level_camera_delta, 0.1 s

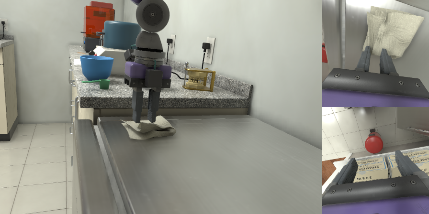R -382 11 98, 0 100 0, 94 0 34, 94. L -21 183 573, 0 100 0, 92 0 40, 27. Camera 1082, 3 26 96, 100 -10 0

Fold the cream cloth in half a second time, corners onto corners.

R500500500 L497518491500502500474
